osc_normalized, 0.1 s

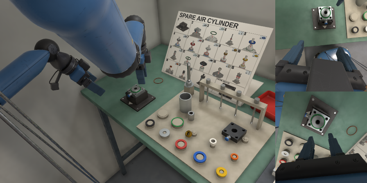R 516 111 918, 0 0 -100, 86 51 0, 40. L 353 204 955, 46 -20 -86, -39 -92 0, 94. Base. Camera -8 -416 1431, 53 58 -61, 64 -75 -15

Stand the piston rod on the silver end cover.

[0.083, -0.109, 0.080, -0.001, 0.005, -0.201, 0.46, 0.000, 0.000, 0.000, 0.000, 0.000, 0.000, -1.00, 0.000, 0.000, 0.000]
